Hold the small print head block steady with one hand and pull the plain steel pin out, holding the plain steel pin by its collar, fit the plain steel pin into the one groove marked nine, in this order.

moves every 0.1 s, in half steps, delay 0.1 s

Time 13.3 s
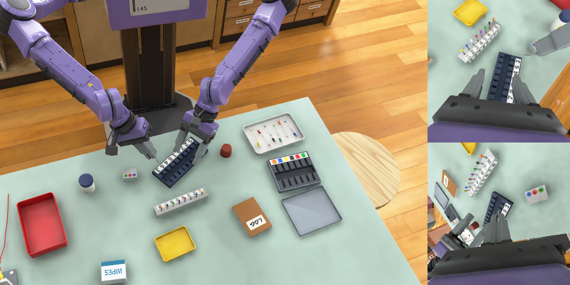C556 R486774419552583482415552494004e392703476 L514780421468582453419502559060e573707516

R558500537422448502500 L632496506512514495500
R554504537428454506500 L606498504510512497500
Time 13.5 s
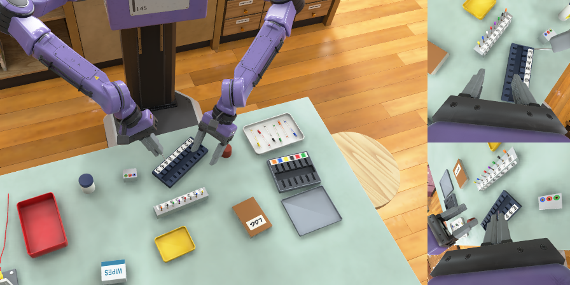C556 R491774422556578472418548470004e393700476 L526780422467584458422501563060e578709519

R548510537435460508500 L576498502
R544514533441466509500e513520487 L550498501504504498500
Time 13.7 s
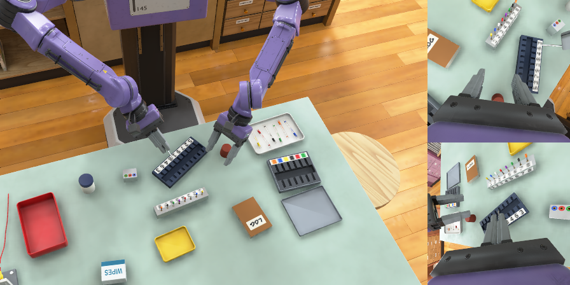C556 R495775424559572463422538450004e396697477 L535780422467586461424500565060e581711520

R542518528445470509500e495552480 L534498500502502498500
R541528520443472509500 L522500499
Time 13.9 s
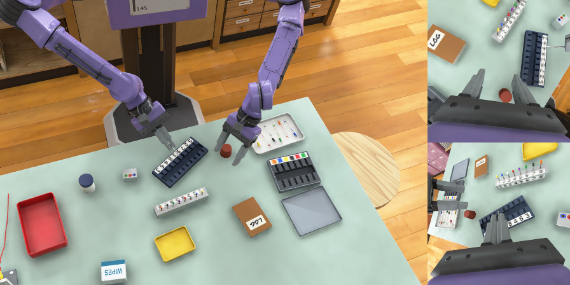C556 R499776428560568458426527438004e396700475 L539779422466586462425500566060e581711521

R541540516441474511500 L512500501
R535544510453480509500
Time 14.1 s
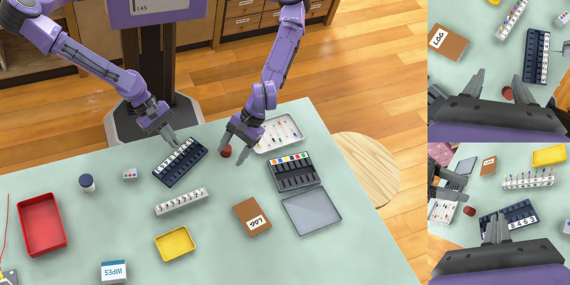C556 R502779429562563453431515429004e397706473 L540779422467587462425500566060e582711521

R526542505470488504500
R514532501
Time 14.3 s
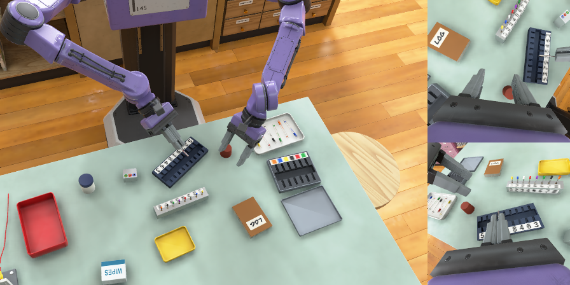C556 R505783430563558449435503424004e399711471 L541779422467587463425500566060e582711521

R506524500
hold
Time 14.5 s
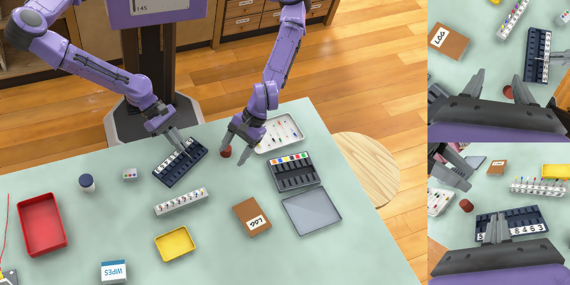C556 R506785430564556447436500423004e399714471 L541779422467587463425500566060e582711521

L500500500
hold
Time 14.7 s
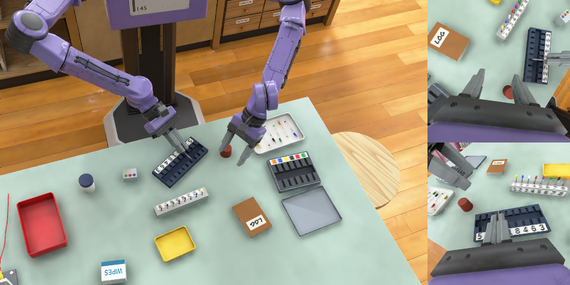C556 R506786430564556447436500423004e399714470 L541779422467587463425500566060e582711521

R500502500
hold
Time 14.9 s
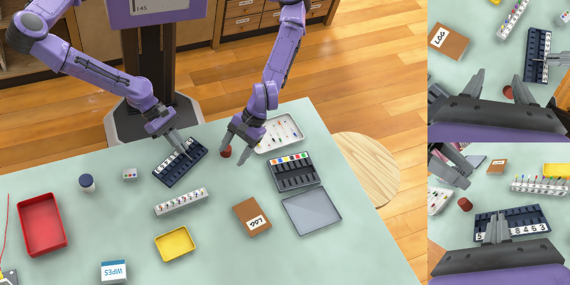C556 R506786430564556447436500423004e399714470 L541779422467587463425500566060e582711521

hold
R500504500
R500506500
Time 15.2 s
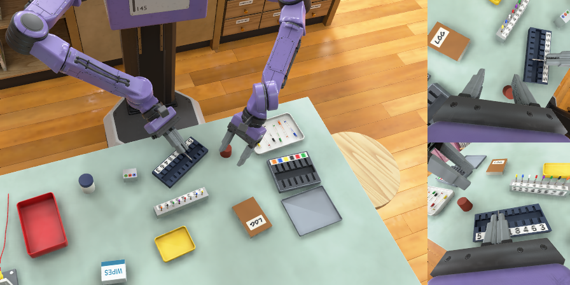C556 R506787430564556447436500423004e399715470 L541779422467587463425500566060e582711521

R500512498
R502516496
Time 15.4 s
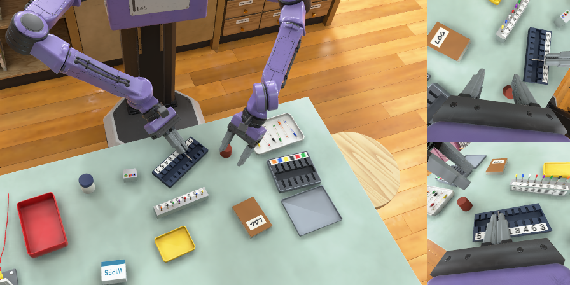C556 R506787430564556447436500423004e399715470 L541779422467587463425500566060e582711521

R502516496
R502514496
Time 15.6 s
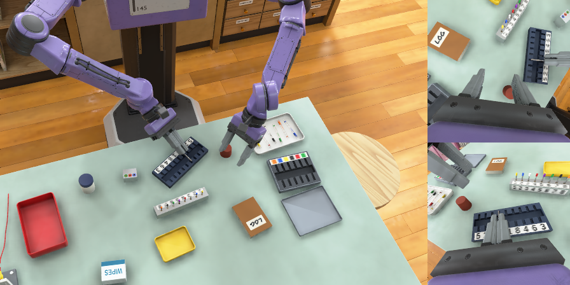C556 R507789430564556447436500423004e400716470 L541779422467587463425500566060e582711521

hold
R502504498
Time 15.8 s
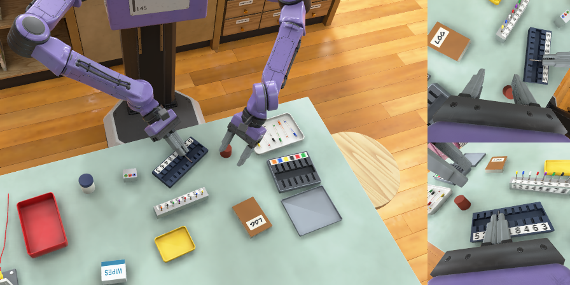C556 R507790429564556447436500423004e400717470 L541780422467587463425500566060e582711521

hold
hold
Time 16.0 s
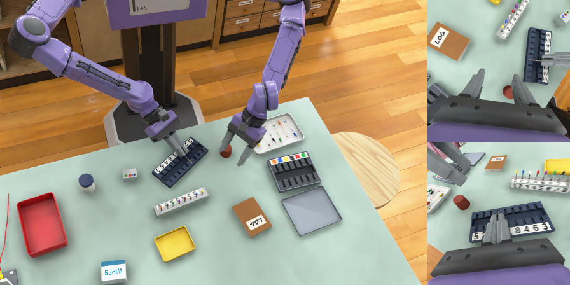C556 R507790429564556447436500423004e400717470 L541779422467587463425500566060e582711521

R500500500
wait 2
R500500500502500502510
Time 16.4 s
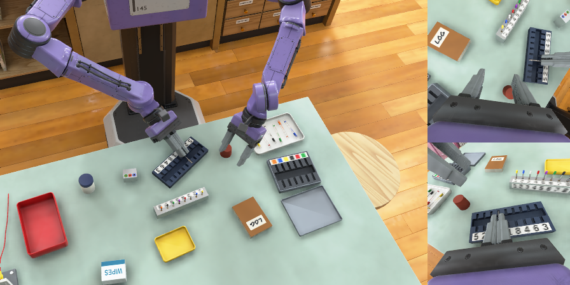C556 R507790429564556447436500423004e400717470 L541779422467587463425500566060e582711521

hold
hold
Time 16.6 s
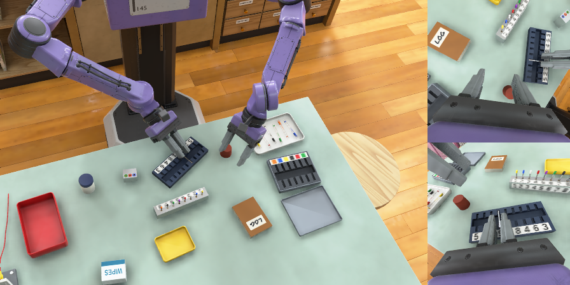C556 R507790429563557447436500423014e401717470 L541779422467587463425500566060e582711521

R500500500500500500500
R500498500
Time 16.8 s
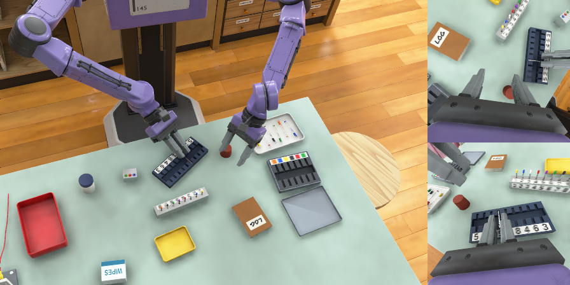C556 R507790429563557448436500423014e401716470 L541780422467587463425500566060e582711521

R500494500
R498484502
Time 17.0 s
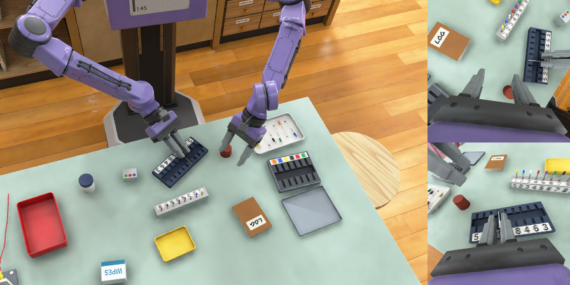C556 R507790429563557448436500423014e401716470 L541779422467587463425500566060e582711521

R494470506502500504500
R487460511509500511500
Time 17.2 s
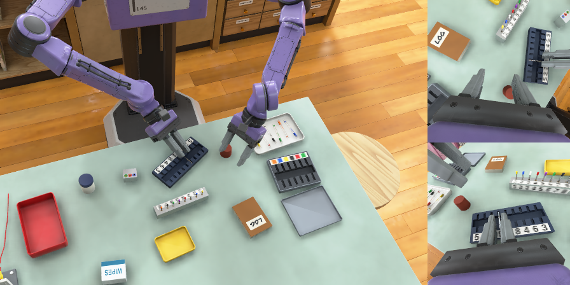C556 R507788429563557448436500423014e400715470 L541780422467587463425500566060e582711521

R479452519517500521500
R472452526524500529522
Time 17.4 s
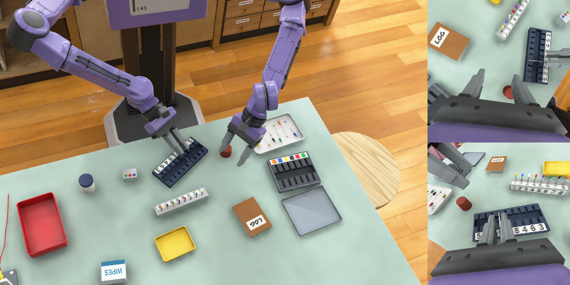C556 R505785430561562450436500423014e401708471 L541780422467587463425500566060e582711521

R468452528528500536500e553352551
R467454524528502536535e551370555
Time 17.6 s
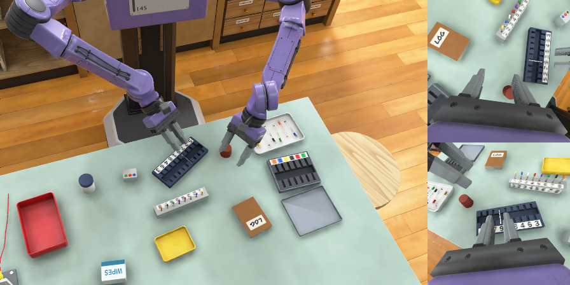C556 R503781433555571455436500423036e405696475 L541780422467587463425500566060e582711521

R469454522526502532500e537402550
R475460521521502525500e518438535
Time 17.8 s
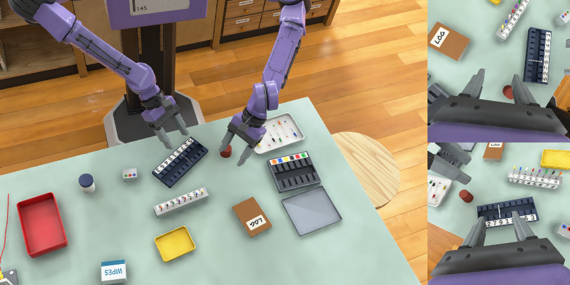C556 R500777435547578460436499423058e408687479 L541779422467587463425500566060e582711521

R481468517517500519500e503466522
R487480513
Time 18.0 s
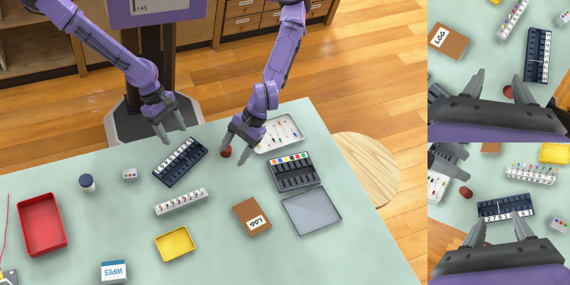C556 R498774436543583464436500423058e409684481 L541779422467587463425500566060e582711521

R492488508
R496494504504500502503
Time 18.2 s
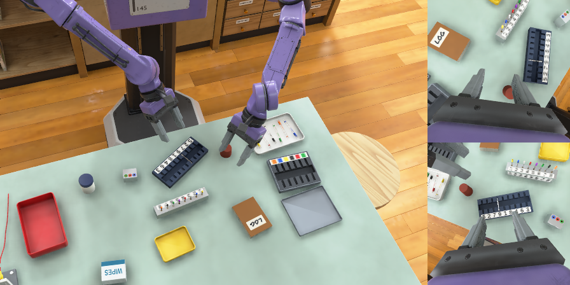C556 R498773437541585466436500423058e408683482 L541780422467587463425500566060e582711521

R500498502
hold
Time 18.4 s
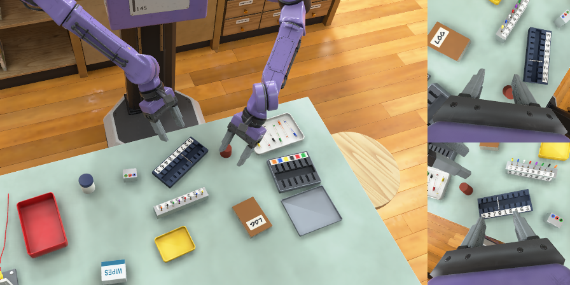C556 R497773437541585466436500423061e408683482 L541780422467587463425500566060e582711521

hold
hold
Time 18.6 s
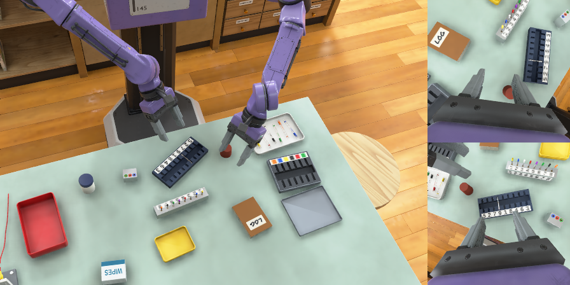C556 R497773437541585466436500423061e408683482 L541779422467587463425500566060e582711521

hold
hold
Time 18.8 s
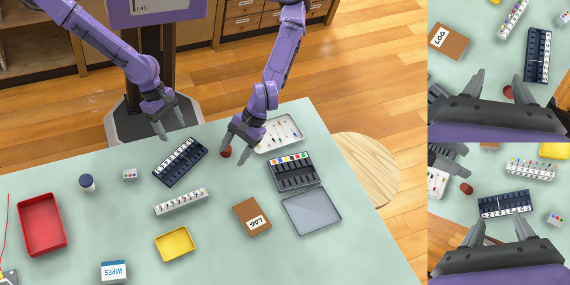C556 R498773437540585467436500423061e408683482 L541779422467587463425500566060e582711521

hold
hold
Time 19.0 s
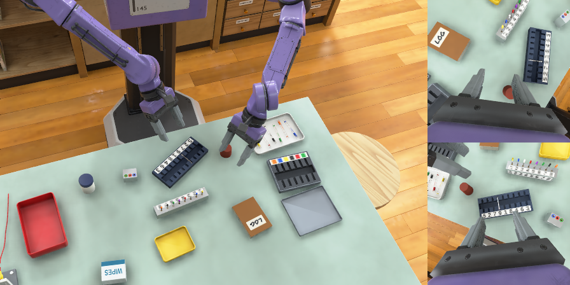C556 R498773437540585467436500423061e408683482 L541779422467587463425500566060e582711521

hold
hold
